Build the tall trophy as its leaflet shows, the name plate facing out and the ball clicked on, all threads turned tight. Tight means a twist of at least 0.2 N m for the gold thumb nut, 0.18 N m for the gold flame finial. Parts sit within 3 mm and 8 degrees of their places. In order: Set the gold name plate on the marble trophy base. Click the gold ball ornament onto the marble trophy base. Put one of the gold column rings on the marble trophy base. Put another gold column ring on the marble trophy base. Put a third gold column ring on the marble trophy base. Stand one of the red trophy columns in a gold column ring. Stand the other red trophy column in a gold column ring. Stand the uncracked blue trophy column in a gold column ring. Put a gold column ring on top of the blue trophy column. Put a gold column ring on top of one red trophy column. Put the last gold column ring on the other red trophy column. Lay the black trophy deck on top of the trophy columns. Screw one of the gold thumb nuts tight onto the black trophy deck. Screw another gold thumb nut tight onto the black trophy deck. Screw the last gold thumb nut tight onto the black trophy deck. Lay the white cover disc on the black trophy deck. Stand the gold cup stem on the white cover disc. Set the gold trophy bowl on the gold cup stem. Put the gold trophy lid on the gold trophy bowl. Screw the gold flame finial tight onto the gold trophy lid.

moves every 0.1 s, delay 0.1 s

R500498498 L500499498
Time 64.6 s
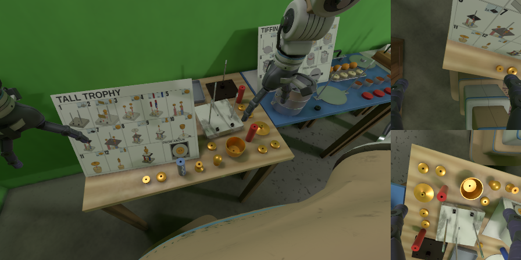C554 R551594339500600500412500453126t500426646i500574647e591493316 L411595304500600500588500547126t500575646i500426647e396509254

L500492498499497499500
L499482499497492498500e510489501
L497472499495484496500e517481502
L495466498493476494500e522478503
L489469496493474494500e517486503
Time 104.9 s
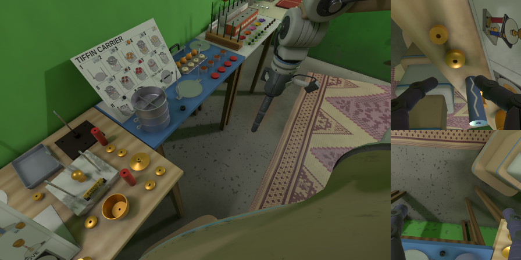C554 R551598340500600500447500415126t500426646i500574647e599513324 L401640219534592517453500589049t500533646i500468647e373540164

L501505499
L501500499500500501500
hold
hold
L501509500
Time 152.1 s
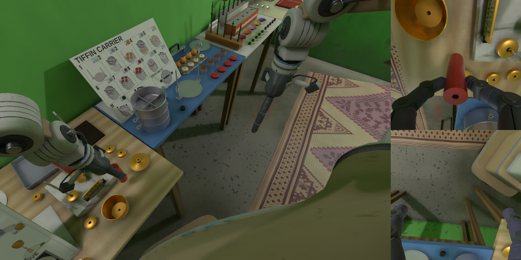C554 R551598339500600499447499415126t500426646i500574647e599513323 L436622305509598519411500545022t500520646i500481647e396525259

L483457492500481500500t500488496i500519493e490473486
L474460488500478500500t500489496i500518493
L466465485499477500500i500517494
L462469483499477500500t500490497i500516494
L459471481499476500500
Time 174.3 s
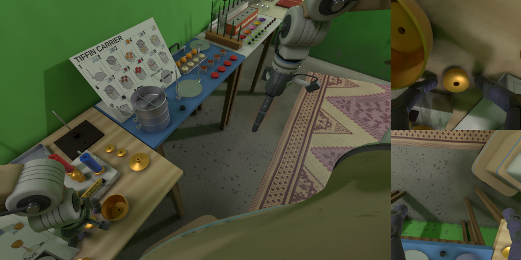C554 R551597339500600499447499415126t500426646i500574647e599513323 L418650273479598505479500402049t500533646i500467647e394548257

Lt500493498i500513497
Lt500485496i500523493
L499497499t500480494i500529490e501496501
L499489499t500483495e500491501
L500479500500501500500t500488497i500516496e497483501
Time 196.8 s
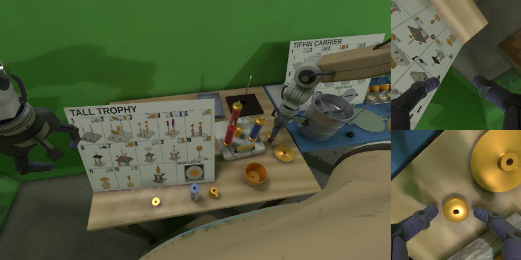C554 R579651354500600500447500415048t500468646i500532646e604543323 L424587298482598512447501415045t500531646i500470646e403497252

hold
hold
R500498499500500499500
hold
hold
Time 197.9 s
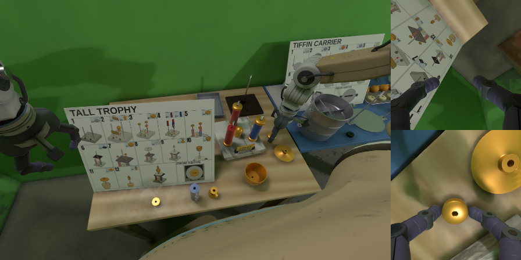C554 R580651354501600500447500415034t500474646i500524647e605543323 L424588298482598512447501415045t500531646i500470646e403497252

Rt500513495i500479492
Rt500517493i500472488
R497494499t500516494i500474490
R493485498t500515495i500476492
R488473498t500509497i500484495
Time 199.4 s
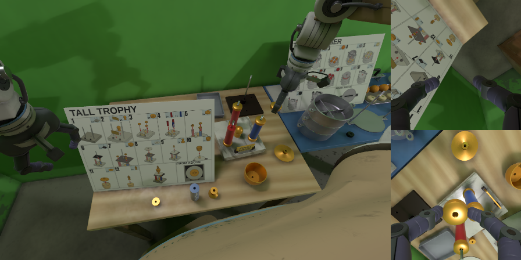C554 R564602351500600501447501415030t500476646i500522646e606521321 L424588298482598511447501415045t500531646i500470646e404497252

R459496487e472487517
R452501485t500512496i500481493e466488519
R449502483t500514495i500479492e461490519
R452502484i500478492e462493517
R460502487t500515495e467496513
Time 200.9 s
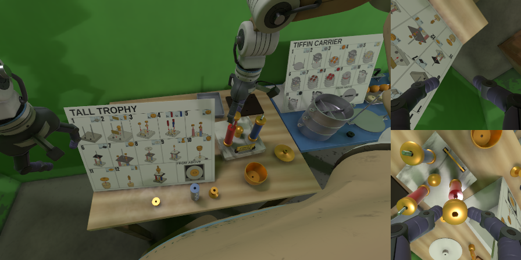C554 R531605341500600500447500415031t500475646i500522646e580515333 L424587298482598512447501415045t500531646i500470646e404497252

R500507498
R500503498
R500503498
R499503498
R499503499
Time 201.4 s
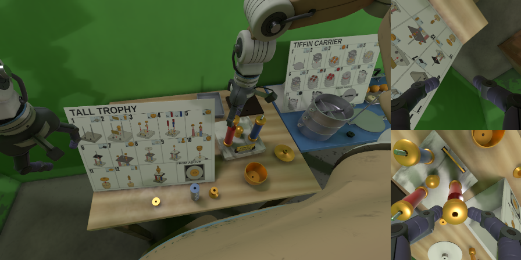C554 R531608341500600500447500415031t500475646i500522646e579517333 L424587298482598512447501415045t500531646i500470646e404497252

hold
R500500499500500500500
hold
hold
hold
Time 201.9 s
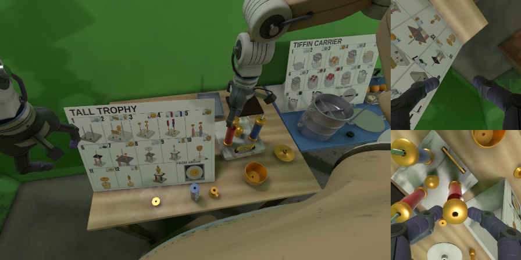C554 R531609341500600500447500415031t500475646i500522646e579518334 L424587298482598512447501415045t500531646i500470646e404497252

R499503498
R500509498501500501500
R500515498501500502500
R500517498502500503500
R500512499
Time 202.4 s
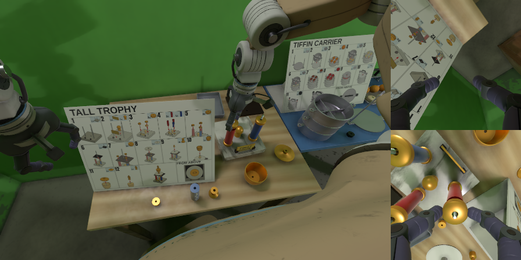C554 R531615341498600501447500415031t500475646i500522646e580522334 L424587298482598512447501415045t500531646i500470646e404497252

R500505499
hold
Ri500488496
Rt500510497i500485495
Rt500511497i500483494
Rt500509498i500486496
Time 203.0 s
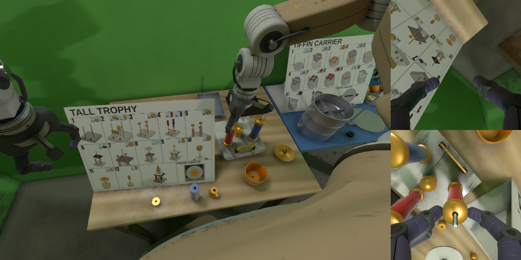C554 R531617341497600502447500415031t500475646i500522646e580523334 L424587298482598512447501415045t500531646i500470646e404497252

Rt500503499i500495499
Rt500499500i500501500
Rt500496500i500503500
Rt500495500i500505500
Rt500493500i500508500
Rt500497500i500506500
hold
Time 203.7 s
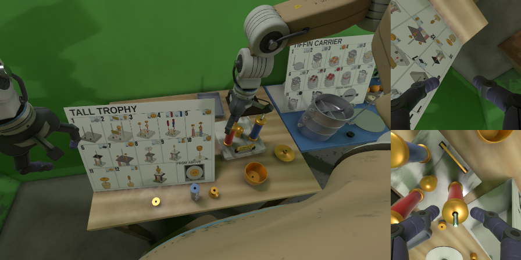C554 R531617341497600502447500415044t500468646i500529646e580523334 L424587298482598512447501415045t500531646i500470646e404497252

hold
hold
R499496498
R499490498
R500481499
R502471500500501500500e505483495
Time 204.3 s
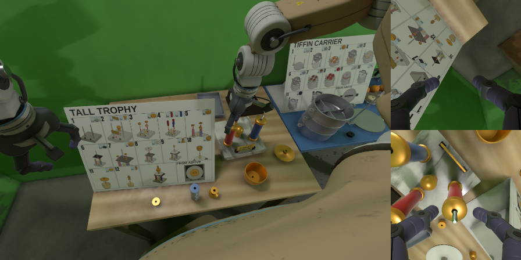C554 R531613341497600502447500415046t500468646i500531646e581521334 L424587298482598512447501415045t500531646i500470646e404497252

R504465501500503501500e508480492
R510474507501507502500
R518491515502511502500
R528503525503517503500
R535508531504522504500
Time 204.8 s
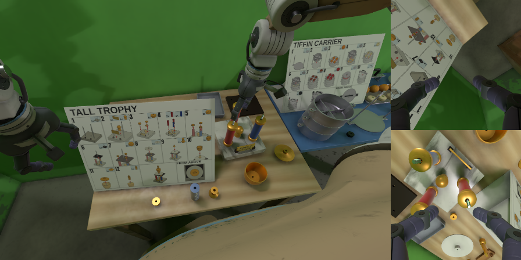C554 R537604347494600504437500422046t500468646i500531646e588516330 L424587298482598512447501415045t500531646i500470646e404497252

R538511534505525504500
R535512535506525504500
R529512539507524503500
R523512544507524502500
R514512548508525502500
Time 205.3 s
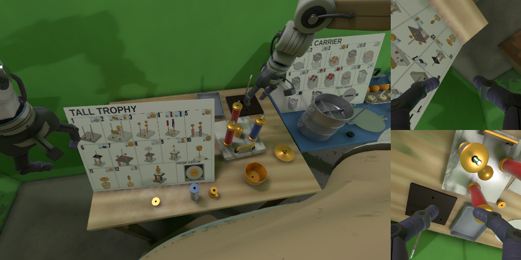C554 R555612369492598518408499461046t500468646i500531646e601526325 L424587298482598512447501415045t500531646i500470646e403497252

R507513550508525501500
R502516550508525501500
R498520546508524500500
R497528542509525500500
R496535535509524499500
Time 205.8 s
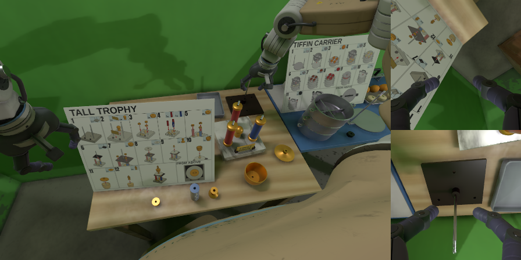C554 R558623395502595531400500506046t500468646i500531646e586532333 L424587297482598512447501415045t500531646i500470646e404497252

R496538523508522499500
R496535512507519499500
R497526503505513499500
R498518499504509499500
R498509498
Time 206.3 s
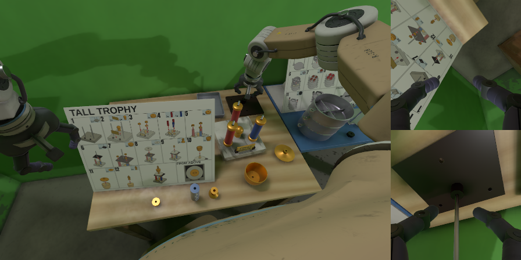C554 R558639402514592538406500535046t500468646i500531646e573545337 L424587297482598512447501415045t500531646i500470646e404497251

R498502498501501500500
hold
hold
R499509498t500504500i500495500
R499519498
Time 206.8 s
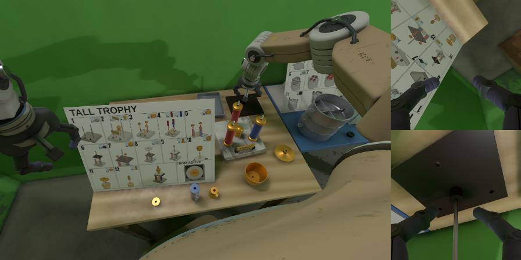C554 R557642402515591538407500536045t500469646i500531646e571547337 L424587297482598512447501415045t500531646i500470646e404497252

R499518498t500504500
R499509498t500503499i500495499
R499503498t500510497i500486496
Rt500503500i500495499
Rt500507499i500490498
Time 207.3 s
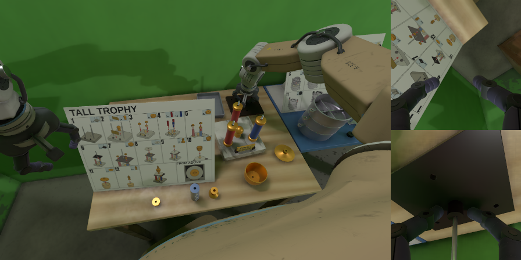C554 R557648402515591538407500536023t500479644i500518644e569551336 L424587297482598512447501415045t500531646i500470646e404497252

Rt500495502i500507502
Rt500502501i500500502
Rt500502501i500500502
R500498498i500497501
Rt500504500i500496500
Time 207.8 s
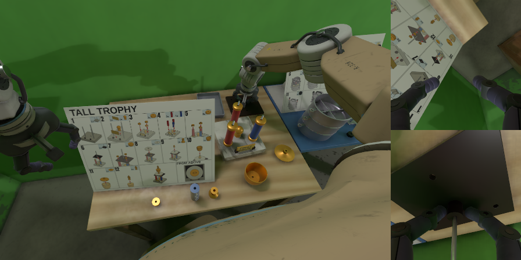C554 R557648402515591538407500536022t500480646i500519646e569551336 L424587297482598512447501415045t500531646i500470646e404497252

Rt500504500i500496500
Rt500506498i500490497
Rt500515493i500477489
Rt500521489i500468482
R500496498t500519491i500472485
R500488498500497500500t500519492i500472486
R500479498500492500500
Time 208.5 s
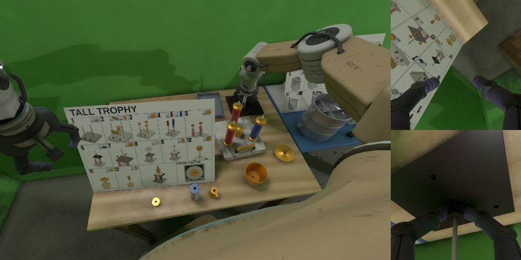C554 R557647402514591538406500534016t500483645i500515646e570550336 L424587297482598512447501415045t500531646i500470646e404497251

R501472498500481500500e522475500
R501467497500471500500e533476496
R501466496500467500500
R502465497500466500500
R501466497500467500500t500518492i500473487
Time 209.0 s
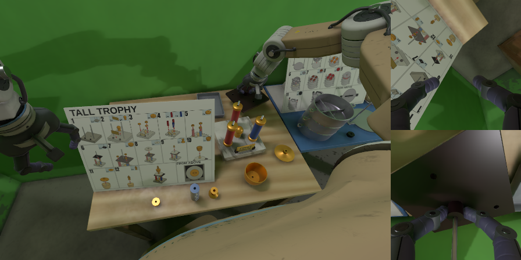C554 R557631402494591541401500486016t500483645i500515646e587538333 L424587297482598512447501415045t500531646i500470646e404497252

R500466496500467500500
R499466494499466500500
R499466492499466500500
R498467490500467500500
R497469488500467500500t500517493i500474488e502491499
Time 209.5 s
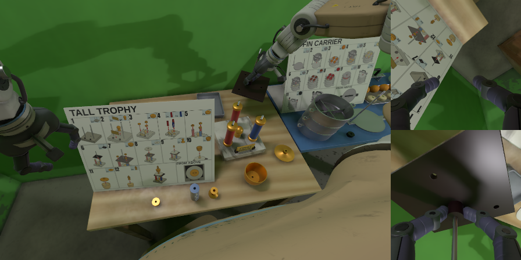C554 R556614399472591530428500431016t500483645i500515646e595530329 L424587297482598512447501415045t500531646i500470646e403497252

R496471484500467500500e498494500
R495474480500466500500e493492502
R493479476500466500500e491490503
R491483473500465500500t500517493i500476488e488491505
R491488470499466499500t500516493i500476489e486496507
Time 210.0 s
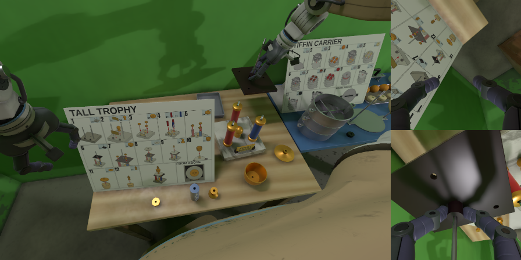C554 R553603388460591508481501402016t500483645i500515646e595525328 L424587297482598511447500415045t500531646i500470646e403497252

R490490470499466499500i500477489
R490492468499465500500
R490492469500466500500
R490492469500467499500
R490492468499466499500
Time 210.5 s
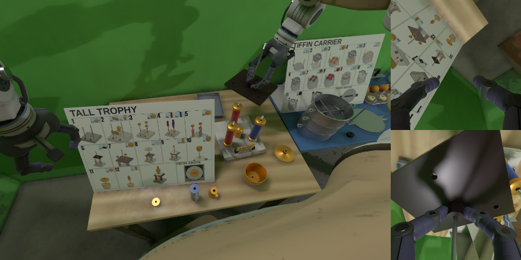C554 R548600372463591484542501409016t500483645i500515646e589521331 L424588297482598512447501415045t500531646i500470646e403497252

R489492468499466500500
R489494469500467500500
R490495469500466500500
R490497469499467499500
R492502475499473499500
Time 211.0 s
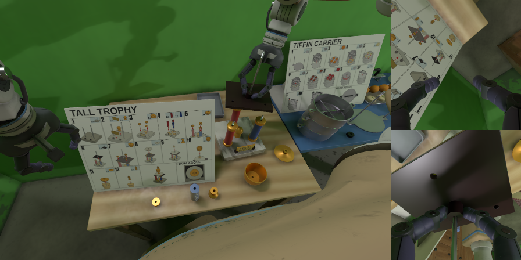C554 R543598356480591465587500451016t500483645i500515646e580515332 L424588297482598512447501415045t500531646i500470646e404497252

R494505484500480500500
R497506490500487500500
R499503495500493500500
R500501497
hold
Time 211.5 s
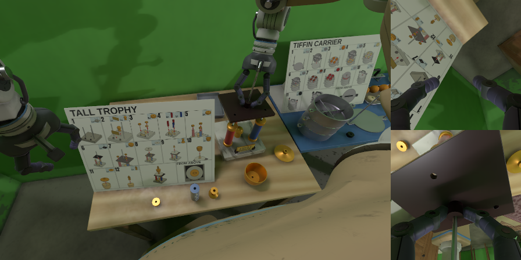C554 R542601352489591461596500472016t500483645i500515646e576515333 L424588297482598512447501415045t500531646i500470646e404497252

hold
hold
R500503497503499500500
R500508497505499499500
R500507497
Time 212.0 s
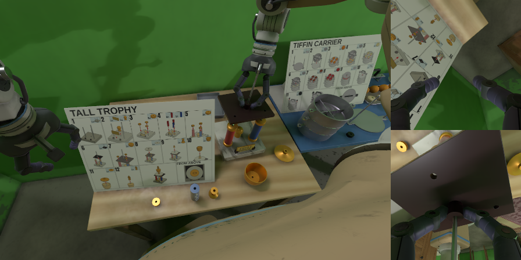C554 R542603351489593464596500472016t500483645i500515646e578515333 L424588297482598512447501415045t500531646i500470646e404497252

R500504498502500500500
R499502499
R499502499
R500502498
R500502498
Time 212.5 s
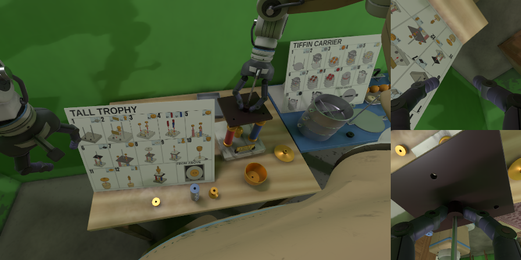C554 R542606351489593465596501472016t500483645i500515646e579517333 L424588297482598512447501415045t500531646i500470646e404497252

hold
hold
hold
R500506498
R500514498
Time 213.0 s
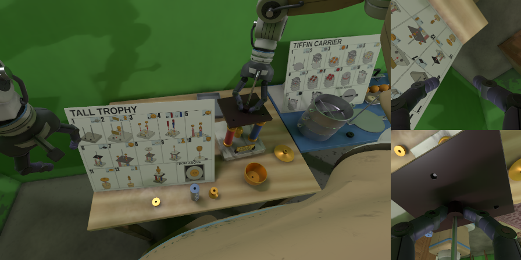C554 R542607351489593465596501472016t500483645i500515646e579517333 L424588297482598512447501415045t500531646i500470646e404497252

R500511498
hold
hold
R500499498t500512496i500482493
Rt500504499i500494498
R500498499t500499500i500501500
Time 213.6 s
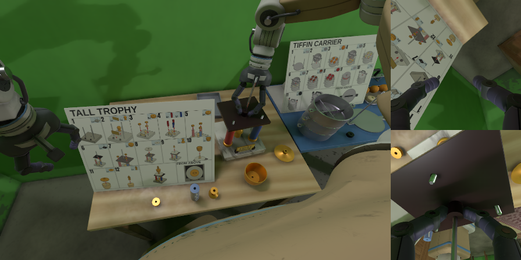C554 R542611351489593465596501472016t500483645i500515646e579520334 L424588297482598512447501415045t500531646i500470646e404497252

Rt500497500i500503500
Rt500495500i500505500
Rt500490500i500511500
Rt500492500
Rt500495500i500507500
Rt500499500
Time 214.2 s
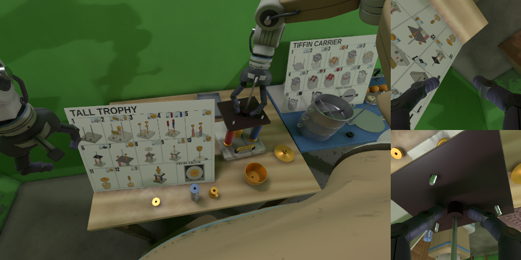C554 R542611351489593465596501472038t500472646i500526646e579520334 L424588297482598512447501415045t500531646i500470646e404497252

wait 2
R499498498
R499496498
R500489498
R500480498
R500463498501504499500
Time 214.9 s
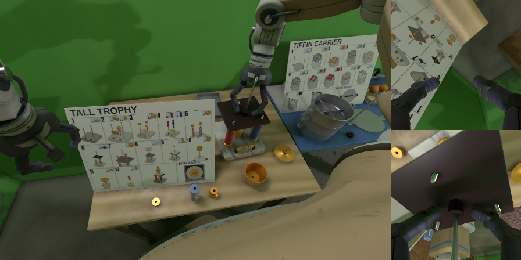C554 R542608351489593465596501472040t500472646i500528646e579517333 L424588297482598512447501415045t500531646i500470646e404497252

R499449497501508499500
R497442495501510499500
R494442493501511499500e502469486
R489449488501510499500e498468485
R483457484501509499500e497475487
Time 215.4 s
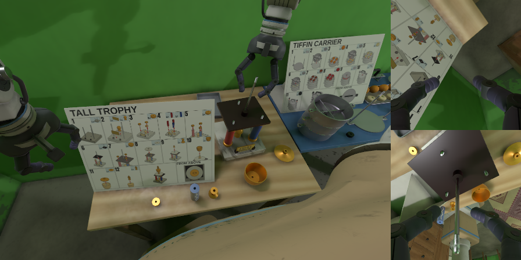C554 R541585350486594470591501459040t500472646i500528646e583506328 L424588297482598512447501415045t500531646i500470646e404497252

R477472479500508499500e498487493
R473489475500508499500
R469507471500508499500
R465520469501509500500
R464529469501510500500
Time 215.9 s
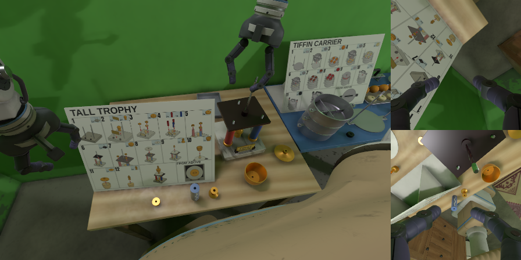C554 R527576338483595475583500444040t500472646i500528646e584502326 L424588298482598512447501415045t500531646i500470646e404497252

R466534469501511500500
R466537470501511500500
R466537470501511500500
R467537470501511500500
R467537470501511500500
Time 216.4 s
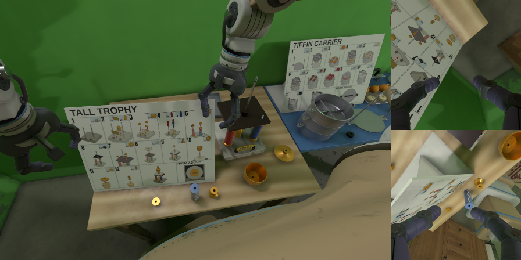C554 R509595323481596480571500429040t500472646i500528646e573511333 L424588298482598512447501415045t500531646i500470646e404497252

R467537471501511500500
R466538470502511500500
R467538470502511500500
R467537471501510500500e449525499
R467539470501510499500
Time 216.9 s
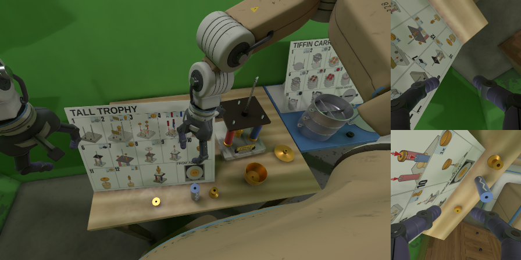C554 R492615309480597486556500417040t500472646i500528646e548523336 L424588298482598512447501415045t500531646i500470646e404497252

R467538471502511499500
R467539470502511499500
R468537471501511499500
R471534474501510500500
R476528478501508500500
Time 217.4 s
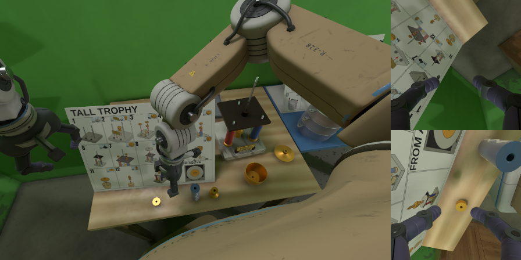C554 R475635294481598491539499408040t500472646i500528646e523540328 L424588298482598512447501415045t500531646i500470646e404497252

R482521484501506500500
R488514489501504500500
R495506494
hold
hold
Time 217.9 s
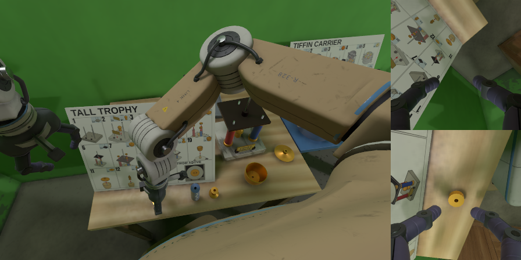C554 R467644288481598493531500405040t500472646i500528646e516546323 L424588298482598512447501415045t500531646i500470646e405497252

hold
hold
R502500500
hold
hold
hold
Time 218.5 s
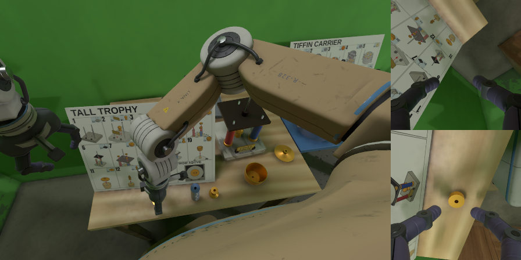C554 R468644289480598494531500405040t500472646i500528646e516547323 L424588298483598512447501415045t500531646i500470646e404497252

R502510499
R502520499
R501519500
R501510500
R501504499e499502499
